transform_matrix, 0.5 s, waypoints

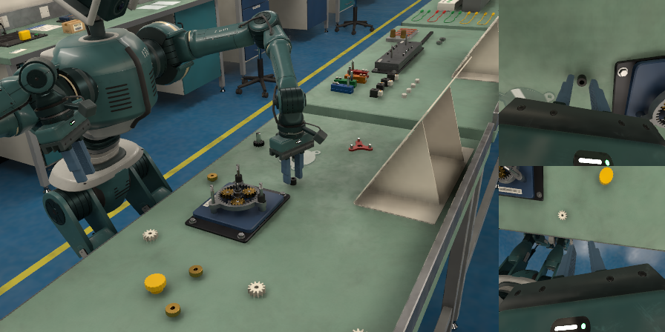R 277 -328 199, 21 7 -98, 35 -94 0, 24. L 519 116 23, 0 0 -100, -35 -94 0, 30. Base. Camera 1059 -915 669, -48 74 -46, 85 52 -6
right matrix: 0.915 0.346 0.206 0.277 0.338 -0.938 0.074 -0.328 0.219 0.001 -0.976 0.199; gripper: 0.024
left matrix: 0.935 -0.354 0.000 0.519 -0.354 -0.935 0.002 0.116 0.000 -0.002 -1.000 0.023; gripper: 0.030
base: 0.000 0.000 0.000

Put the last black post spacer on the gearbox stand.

left matrix: 0.935 -0.354 0.005 0.520 -0.354 -0.935 0.002 0.116 0.004 -0.004 -1.000 0.014; gripper: 0.027
